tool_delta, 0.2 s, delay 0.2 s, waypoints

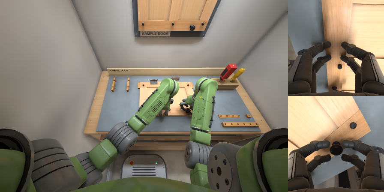R 296 650 321, 0 100 0, 78 0 -62, 22, tips 18 -19 131, 18 19 131, -18 20 131, -18 -20 131. L 120 657 322, 0 100 0, 0 0 100, 22, tips 18 19 147, 18 -19 147, -18 -19 147, -18 20 146. Base. Head 0 56. Camera 705, 0 83 56, 100 0 0

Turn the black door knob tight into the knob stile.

R500499502500500500491t500504500i500495500m500495500r500505500 L500499507500499500499t500500500i500500500m500500500r500500500 B500500500
